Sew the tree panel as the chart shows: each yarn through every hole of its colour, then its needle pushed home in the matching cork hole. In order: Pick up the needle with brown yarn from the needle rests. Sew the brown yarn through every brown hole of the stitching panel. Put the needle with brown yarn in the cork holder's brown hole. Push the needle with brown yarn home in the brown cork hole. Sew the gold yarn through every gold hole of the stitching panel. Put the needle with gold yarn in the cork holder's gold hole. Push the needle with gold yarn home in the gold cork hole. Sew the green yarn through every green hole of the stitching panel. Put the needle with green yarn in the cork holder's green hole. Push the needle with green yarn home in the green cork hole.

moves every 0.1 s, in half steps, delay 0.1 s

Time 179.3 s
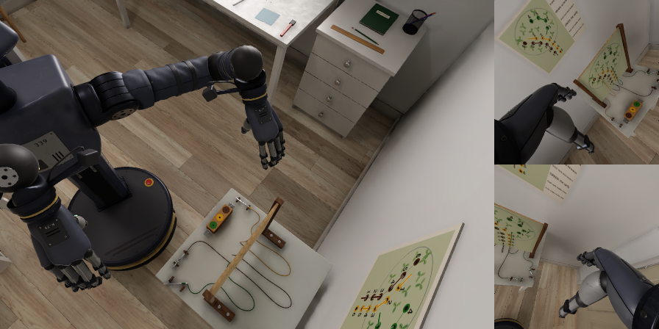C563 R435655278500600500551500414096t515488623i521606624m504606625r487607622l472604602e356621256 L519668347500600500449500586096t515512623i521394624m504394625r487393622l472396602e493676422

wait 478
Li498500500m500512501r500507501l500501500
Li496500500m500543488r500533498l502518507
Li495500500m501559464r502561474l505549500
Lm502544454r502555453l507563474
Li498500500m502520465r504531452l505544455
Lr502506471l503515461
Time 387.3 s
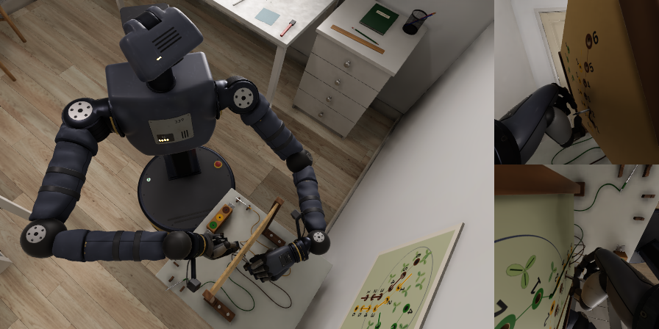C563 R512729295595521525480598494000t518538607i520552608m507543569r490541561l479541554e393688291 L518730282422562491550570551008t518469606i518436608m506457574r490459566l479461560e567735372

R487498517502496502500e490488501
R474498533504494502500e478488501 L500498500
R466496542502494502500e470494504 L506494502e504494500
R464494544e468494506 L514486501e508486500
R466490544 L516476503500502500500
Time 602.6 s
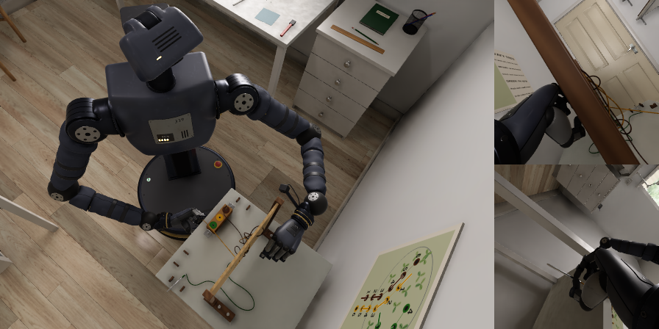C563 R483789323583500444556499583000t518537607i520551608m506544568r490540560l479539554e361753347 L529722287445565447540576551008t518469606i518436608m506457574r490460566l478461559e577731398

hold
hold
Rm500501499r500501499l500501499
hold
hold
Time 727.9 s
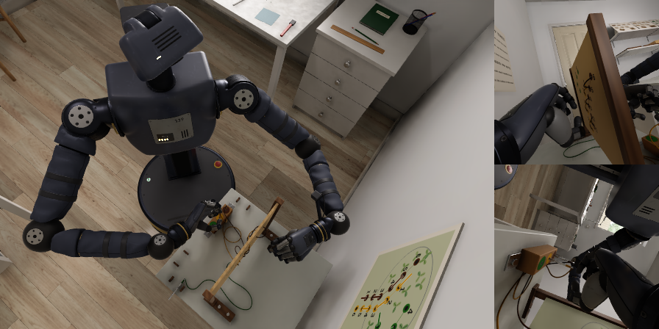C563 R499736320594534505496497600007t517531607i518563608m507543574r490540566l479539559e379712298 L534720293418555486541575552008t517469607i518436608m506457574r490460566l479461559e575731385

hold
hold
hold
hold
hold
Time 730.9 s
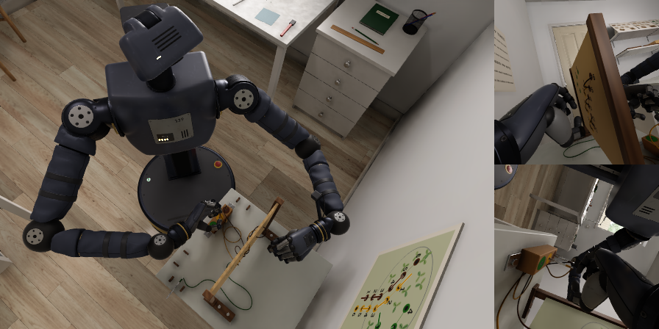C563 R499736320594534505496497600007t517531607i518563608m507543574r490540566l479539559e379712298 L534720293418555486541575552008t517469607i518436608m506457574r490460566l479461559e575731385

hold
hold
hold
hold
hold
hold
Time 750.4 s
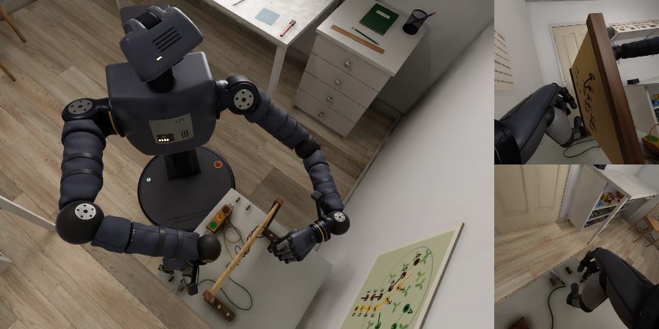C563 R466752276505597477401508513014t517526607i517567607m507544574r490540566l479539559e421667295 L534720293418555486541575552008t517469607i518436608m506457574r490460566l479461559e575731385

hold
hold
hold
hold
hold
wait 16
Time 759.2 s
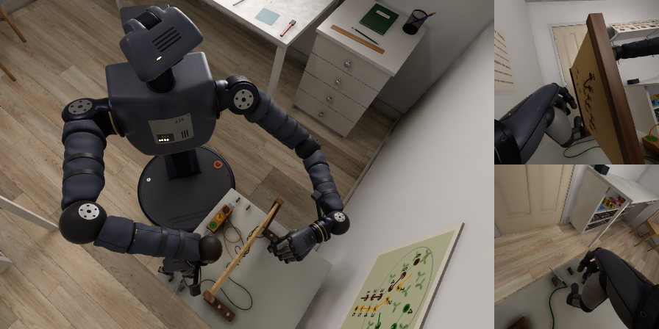C563 R466753276504597477401507512014t517526607i517567607m507543574r490540566l479539559e422668295 L534720293418555486541575552008t517469607i518436608m506457574r490460566l479461559e575731385

hold
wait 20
R496500494507506490500
R491500490517514477500t500503499i500498499m500500499r500500499
R487500487521516473500t500501500i500500501m499500500r500500501
R487502487521516473500t500503499i500498499m500500499r500500499
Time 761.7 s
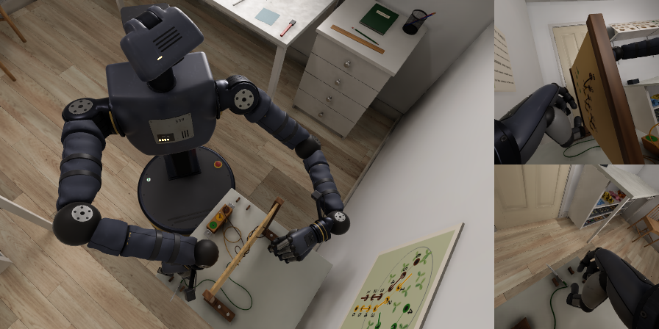C563 R466753275510598482402514517013t517527606i517567607m507544574r490540566l479539559e417668294 L534720293418555486541575552008t517469607i518436608m506457574r490460566l479461559e575731385

R489506487521518475500t500503499i500497499m500500497r500500497l501500497
R489508483523518477500t500499500i500499500m500500501r500500501l501500500
R488512471523516481500t500499501l500500501
R488518459521516487500t500498501m500500502r500500502
R491518448516512497500
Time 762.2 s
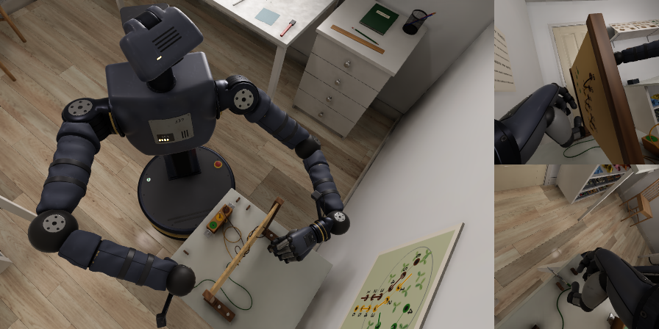C563 R463754271530595499411529536011t517528606i517565607m506543574r490540566l479539559e404674291 L534720293418555485541575552008t517469607i518436608m506457574r490460566l479461559e575731385

R493518450510508507500
R500524470
R503532490
R502528500
R502520502
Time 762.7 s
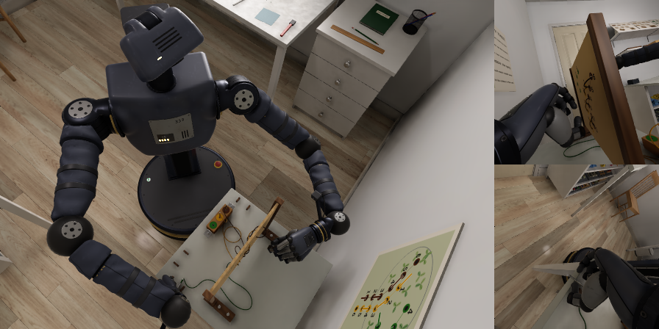C563 R462761261529596505414524545012t517528606i517566608m506543574r490540566l478539560e411682291 L534720293418555486541575552008t517469607i518436608m506457574r490460566l479461559e575731385

R502510502
hold
R500500500
hold
hold
hold
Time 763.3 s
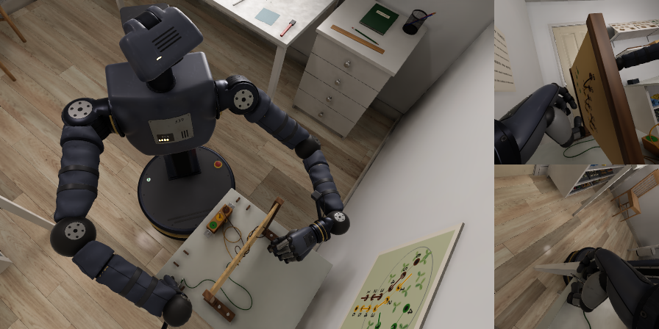C563 R463764262529596505414524544012t517528606i517566608m506543574r490540566l478539560e411684291 L534720293418555486541575552008t517469607i518436608m506457574r490460566l479461559e575731385

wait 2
Rt500505500i500495500
R498498500
hold
Ri500495500
Rt500501500i500495500
Rt500502500i500495500
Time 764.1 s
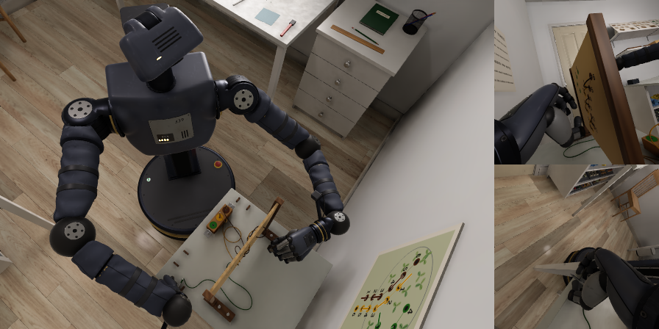C563 R462763262529596505414524544004t517533607i518561608m506543574r490540566l478539560e411684291 L534720293418555486541575552008t517469607i518436608m506457574r490460566l479461559e575731385

Rt500503500i500495500
Rt500503500i500495500
Rt500503500i501495500
Rt500503500
Rt500503500
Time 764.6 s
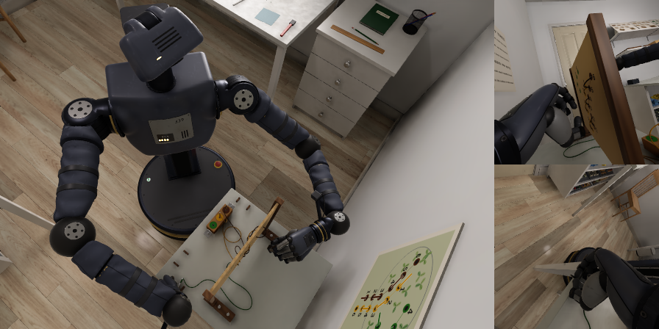C563 R462763262529596505414524544000t517536607i519553608m506543574r490540566l478539560e411684291 L534720293418555486541575552008t517469607i518436608m506457574r490460566l479461559e575731385

Rt500499499i500499499
Rt500502498i500497498m500500499r500500499l500500499
Rt501503497i501495497m500500497r500500497l501500497
hold
Rt501504498m500500497r500500497
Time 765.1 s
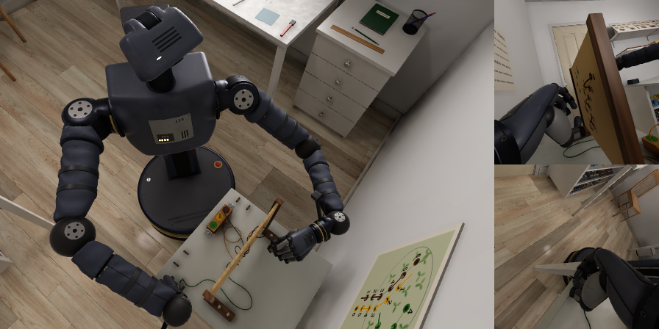C563 R462763262529596505414524544000t517537606i519552608m506543573r490540565l479539559e411684291 L534720293418555486541575552008t517469607i518436608m506457574r490460566l479461559e575731385

Rm500500497r500500497l500500498
Rm500500497l500500498
Rm500500497r500500497l500500498
R500494500m500500497l501501498
R500488500
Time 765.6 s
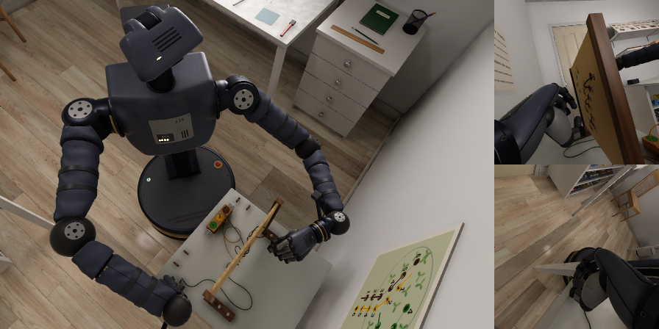C563 R462763262529596505414524544000t518537606i520551608m506543568r490540561l479539555e411684291 L534720293418555486541575552008t517469607i518436608m506457574r490460566l479461559e575731385

R500482500m500501498r500501498l500501498
R500478500
R500474500e502478500
R500474500m500500499r500502499l500501499
R500482500
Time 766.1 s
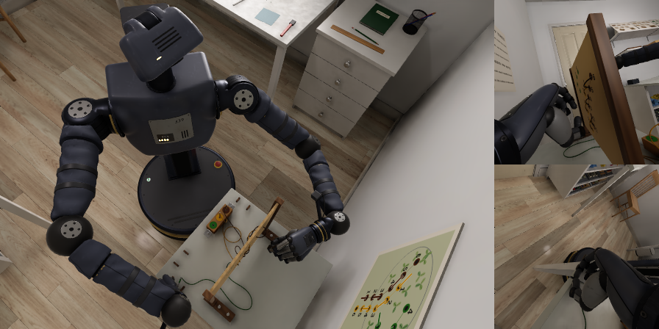C563 R462759262529596505414524545000t518537606i520551608m506544565r490540558l479541552e410680291 L534720293418555486541575552008t517469607i518436608m506457574r490460566l479461559e575731385

hold
hold
hold
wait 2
R500502508500520502500
R501502516500540504500
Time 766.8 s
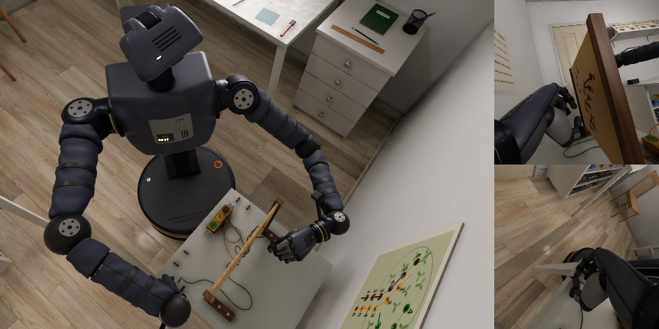C563 R462756262529596505414524544000t518537606i520551608m507544565r490542557l478541552e410679291 L534720293418555486541575552008t517469607i518436608m506457574r490460566l479461559e575731385

R501502518500548504500
R503500518500548504500
R505500520500548504500
R505500520500548504500
R507500520502548504500
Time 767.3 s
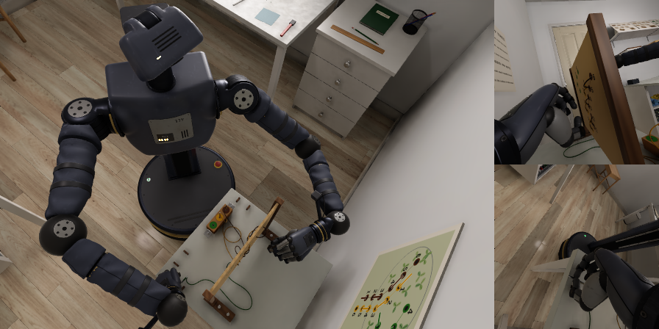C563 R463757266525597493438521576000t518537606i520551608m507544565r490542557l478541552e407679291 L534720293418555486541575552008t517469607i518436608m506457574r490460566l479461559e575731385

R509498520504548504500
R511498519504546504500
R513496521504546504500
R515496523506548504500
R517496523506548504500
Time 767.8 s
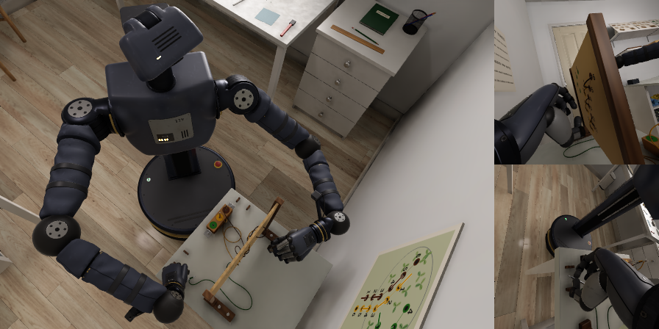C563 R465757271516598487476517596000t518537606i520551608m507544565r490542557l478541552e404680290 L534720293418555486541575552008t517469607i518436608m506457574r490460566l479461559e575731385

R519496525508546504500e492492500
R521494527508546504500
R524494529510546505500
R524496531510546505500
R528498535512546507500
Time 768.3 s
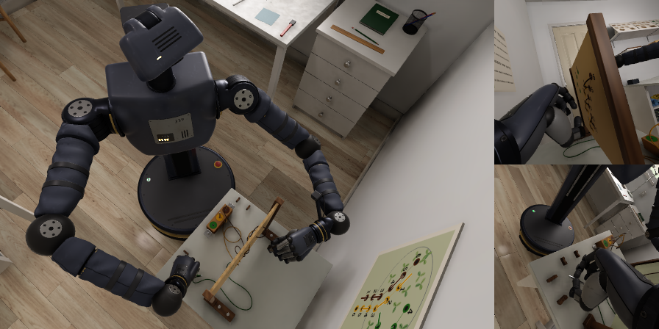C563 R471755278506599489519510598000t518537606i520551608m507544565r490542557l478541552e401678291 L534720293418555486541575552008t517469607i518436608m506457574r490460566l479461559e575731385

R530498542515544509500
R531502552517542513500
R531506558519538517500
R527516559519528519500
R519524553517516517500
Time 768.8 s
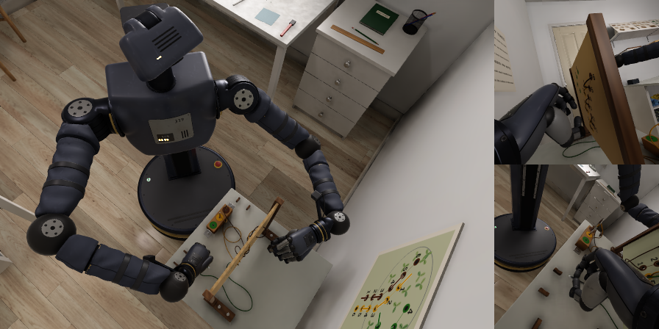C563 R478756291493600503555501584000t518537606i520551608m507544565r490542557l478541552e403678291 L534720293418555486541575552008t517469607i518436608m506457574r490460566l479461559e575731385

R508528534511508509500
R503528512
R500522500
R500516498
hold
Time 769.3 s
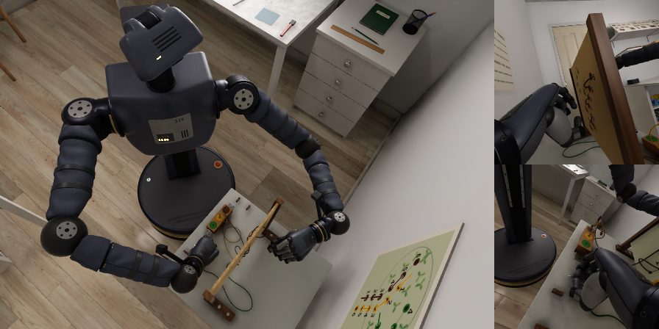C563 R480762299485598512561500579000t518537606i520551608m507544565r490542557l478541552e407682291 L534720293418555486541575552008t517469607i518436608m506457574r490460566l479461559e575731385

hold
R498500500
hold
hold
R500500500
Rt500503499i500497499
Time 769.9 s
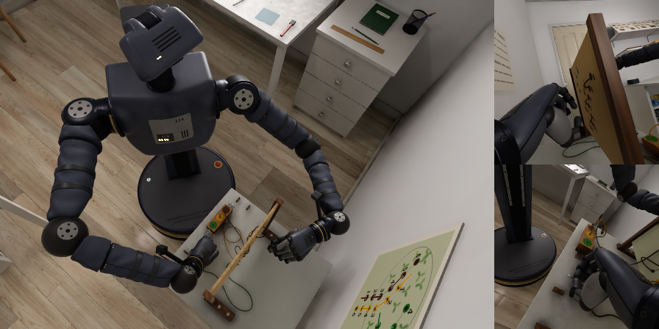C563 R480763299485598512561500579000t518537606i520551608m507544565r490542557l478541552e407682291 L534720293418555486541575552008t517469607i518436608m506457574r490460566l479461559e575731385

Rt500501500i500499500
Rt500499500i500501500
Rt500498500i500502500
Rt500496500i500504500
Rt500494500i499509500m500500502r500500501l500499501
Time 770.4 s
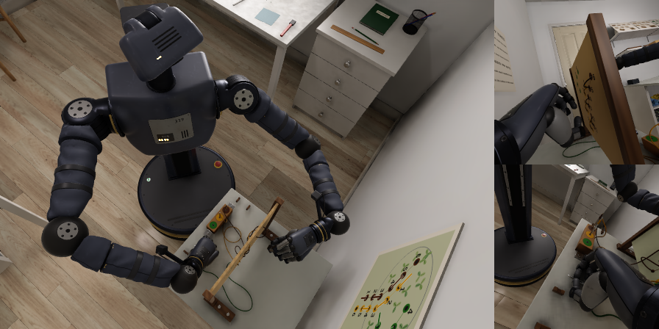C563 R480763299485598512561500579000t518536606i520552608m507544565r490542557l478541552e407682291 L534720293418555486541575552008t517469607i518436608m506457574r490460566l479461559e575731385

Rt499490500i498513500m500499505r500499502l501498503
Rm500500506r500498506l501498503
Rt500497500m500500506l500499505
Rt500501500m500500505r500499504
Rl500500503
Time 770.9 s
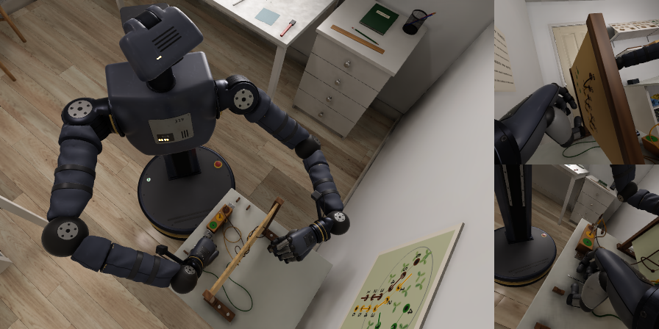C563 R480763299485598512561500579013t517526606i518565608m507544572r491540563l479539556e407682291 L534720293418555486541575552008t517469607i518436608m506457574r490460566l479461559e575731385

Rr500500502
Rl500500502
R500498500
R500496500r499500501l500500501
R500490500
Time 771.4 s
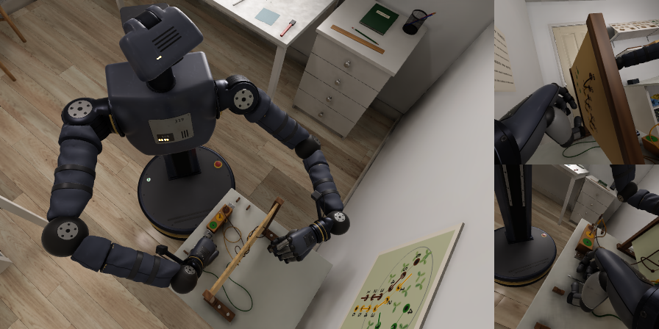C563 R480763299485598512561500579012t517528606i518566608m507543574r491540565l478539560e407682291 L534720293418555486541575552008t517469607i518436608m506457574r490460566l479461559e575731385

R502484500
R510486493496500494500
R519490485491500488500
R523492481489500487500
R525494479487500485500
